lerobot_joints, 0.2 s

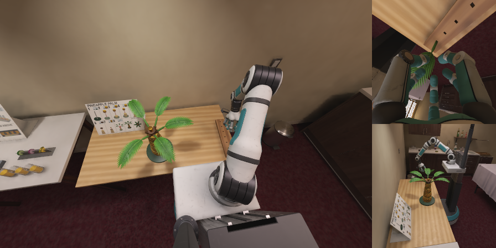R joints 26 51 94 -12 60 90, 455 -243 977, -44 3 -90, -28 -95 11, 38, tips 0 -27 146, 26 -8 147, 15 22 146, -16 22 147, -26 -9 147. Torso joints 854. Base. Camera 13 175 1788, 55 -8 -83, -14 -99 0
{"j1.pos": 26.3, "j2.pos": 51.2, "j3.pos": 93.7, "j4.pos": -11.6, "j5.pos": 60.1, "j6.pos": 89.8, "grip.pos": 24, "thumb_x.pos": 0.0, "thumb_y.pos": -27.3, "thumb_z.pos": 146.3, "index_x.pos": 26.2, "index_y.pos": -8.5, "index_z.pos": 146.8, "middle_x.pos": 15.5, "middle_y.pos": 21.8, "middle_z.pos": 146.4, "ring_x.pos": -16.0, "ring_y.pos": 22.1, "ring_z.pos": 146.8, "little_x.pos": -25.9, "little_y.pos": -8.7, "little_z.pos": 147.0, "t1.pos": 854.0, "forward.pos": 0.0, "left.pos": 0.0, "turn_left.pos": 0.0}

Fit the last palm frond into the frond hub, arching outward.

{"j1.pos": 27.1, "j2.pos": 56.6, "j3.pos": 91.1, "j4.pos": -13.4, "j5.pos": 59.9, "j6.pos": 92.6, "grip.pos": 25, "thumb_x.pos": 0.0, "thumb_y.pos": -27.4, "thumb_z.pos": 146.3, "index_x.pos": 26.1, "index_y.pos": -8.6, "index_z.pos": 147.0, "middle_x.pos": 16.1, "middle_y.pos": 21.8, "middle_z.pos": 145.8, "ring_x.pos": -15.9, "ring_y.pos": 22.1, "ring_z.pos": 146.9, "little_x.pos": -26.6, "little_y.pos": -8.5, "little_z.pos": 147.1, "t1.pos": 854.0, "forward.pos": 0.0, "left.pos": 0.1, "turn_left.pos": 0.0}
